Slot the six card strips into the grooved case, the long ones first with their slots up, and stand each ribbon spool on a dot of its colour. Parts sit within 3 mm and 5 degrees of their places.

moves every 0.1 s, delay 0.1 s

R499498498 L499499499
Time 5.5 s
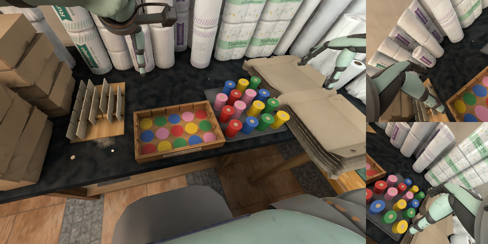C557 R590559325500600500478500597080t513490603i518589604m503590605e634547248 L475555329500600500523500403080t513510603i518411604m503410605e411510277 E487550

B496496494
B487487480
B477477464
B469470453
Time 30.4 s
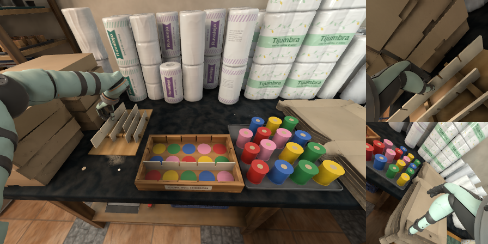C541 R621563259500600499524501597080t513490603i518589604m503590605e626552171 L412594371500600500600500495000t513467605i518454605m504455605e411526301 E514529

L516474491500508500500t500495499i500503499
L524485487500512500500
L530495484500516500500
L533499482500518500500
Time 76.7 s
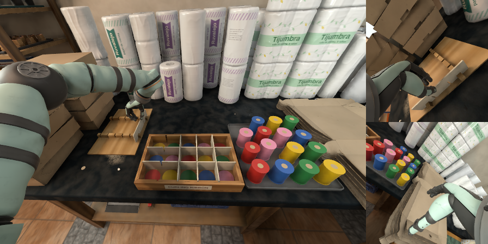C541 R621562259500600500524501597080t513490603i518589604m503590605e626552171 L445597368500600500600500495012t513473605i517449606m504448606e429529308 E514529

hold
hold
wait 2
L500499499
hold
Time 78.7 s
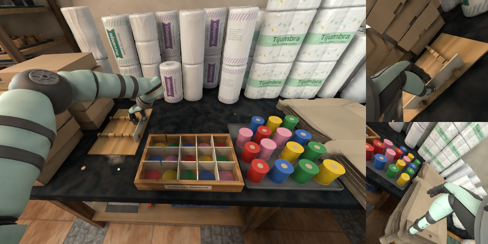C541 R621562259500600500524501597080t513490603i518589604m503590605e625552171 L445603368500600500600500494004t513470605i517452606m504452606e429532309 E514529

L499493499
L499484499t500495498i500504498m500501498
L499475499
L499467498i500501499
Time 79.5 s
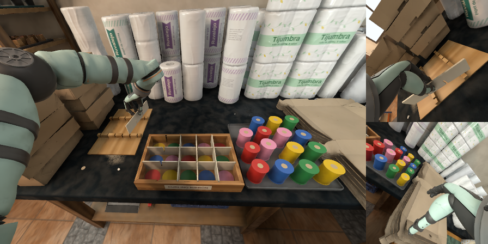C541 R621562259500600499524501597080t513490603i518589604m503590605e625552171 L449585362500600501600500494000t512469605i517458605m504455606e428519304 E514529

L528497457
L528499456
L527499456
L527499456499499500500
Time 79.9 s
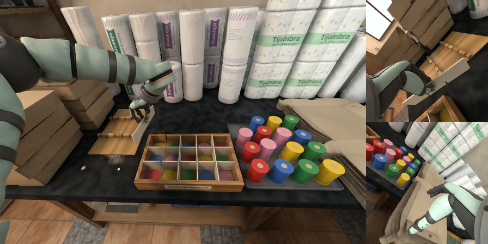C541 R621562259500600499524501597080t513490603i518589604m503590605e625552172 L460584346500600501600500495000t512469605i517458605m504455606e428515302 E514529

L528500456
L527502458
L522504465
L515507475e510510507
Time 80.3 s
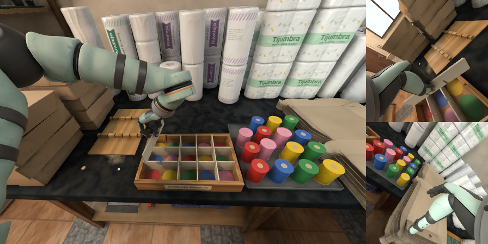C541 R621562259500600499524501597080t513490603i518589604m503590605e625552172 L472584328500600501600500495000t512469605i517458605m504455606e433513302 E514529

L508507486
L502504494500499499500
Lt502494499
hold
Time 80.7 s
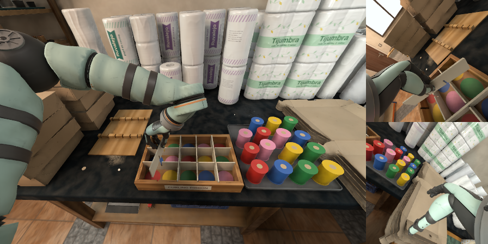C541 R621563259500600499524501597080t513490603i518589604m503590605e625552172 L477588321500600500600500496000t512469605i517458605m504455606e435517305 E514529

hold
L498502500500496500500
L497505500500492501500
L497506500500491501500
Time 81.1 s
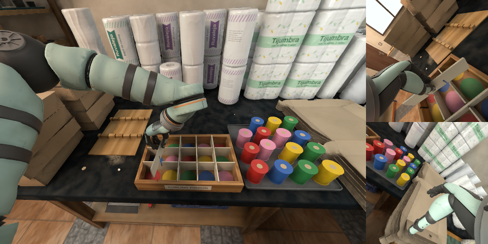C541 R621563259500600500524501597080t513490603i518589604m503590605e625552172 L477589321500600500600500499000t513469605i517458605m504455606e435518305 E514529

L498506500501492500500
L498503499501495500500
hold
hold
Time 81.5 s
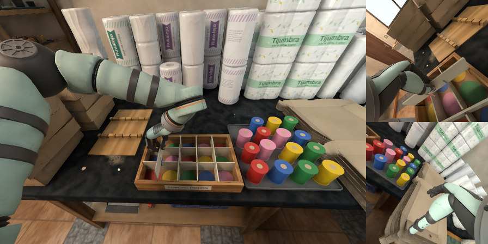C541 R621563259500600499524501597080t513490603i518589604m503590605e625552172 L476591321499600501599501510000t513469605i517458605m504455606e436520306 E514529

hold
L499500500500501499500
L499501500501501498500
L499501499501501499500
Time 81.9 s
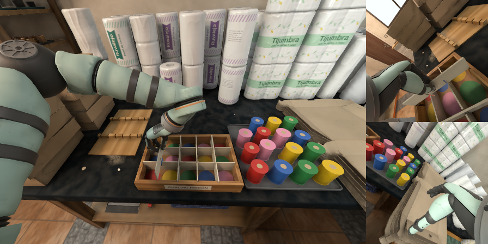C541 R621563259500600500524501597080t513490603i518589604m503590605e625552172 L476592321500600501600500509000t513469605i517458605m504455606e435520306 E514529

L499502499
L499504499
L499504499
hold
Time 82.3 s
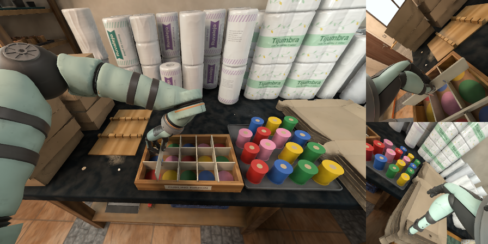C541 R621563259500600500524501597080t513490603i518589604m503590605e625552172 L477593321500600502600500509000t513469605i517458605m504455606e435521307 E514529

hold
hold
L498506499t502488495i500502498m500503498
L498512499t503481492i499507496m500505497
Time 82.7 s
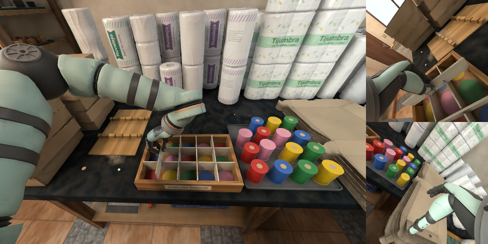C541 R621563259500600500524501597080t513490603i518589604m503590605e625552172 L477594321500600502600500509000t513469605i517458605m504455605e435522307 E514529

L499514499t503476489i499511495m500506497
L499515499i499511494
L499515500
L498513499
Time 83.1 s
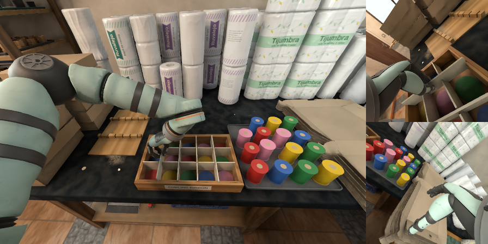C541 R621563259500600500524501597080t513490603i518589604m503590605e625552172 L477600321500600502600500509000t512467604i516458605m503455605e436526308 E514529

L498508498t504479490m501507497
L498503499
hold
hold
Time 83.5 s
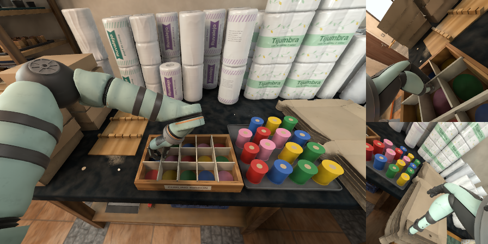C541 R621563259500600500524501597080t513490603i518589604m503590605e625552172 L476603321500600502600500509000t512467604i515457605m504455605e436528309 E514529

L498501499t503484493i501509496m500505497
L498500499t501494498i501503499m500502499
Lt500501500i500499500m500499500
L498498499t500501500m500499500
L498490499t500501500i499498500m500498500
L499482499t500501500i499497500m500497500
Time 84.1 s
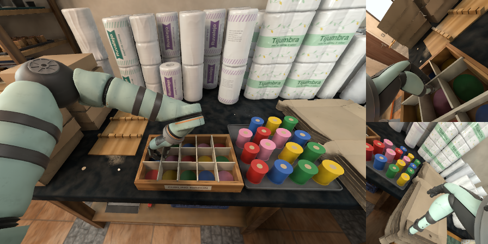C541 R621563259500600499524501597080t513490603i518589604m503590605e625552172 L476602321500600502600500509002t512470604i515456605m504454605e436528309 E514529

L499478499500502500500t501503500i499494500m500495500
L498475499500505500500t501504500i501494500
L495467501500508500500t501502500
L490459504500510500500t500502500i502496501m499497500
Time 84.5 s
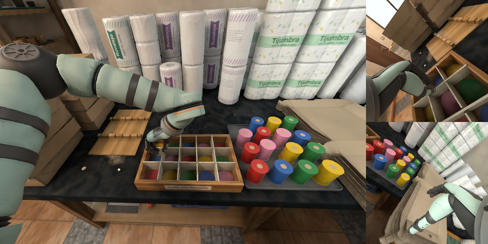C541 R621563259500600500524501597080t513490603i518589604m503590605e625552172 L476590321500600502600500501010t512473604i515450605m504449605e434518305 E514529

L483460506500511500500t500507500i502492501m499493500
L476465509500512500500t500512500i502487500m500487500
L469469513499513501500t500516500i501484500m500484500
L463471516500513501500t500518500i501482500m500482500
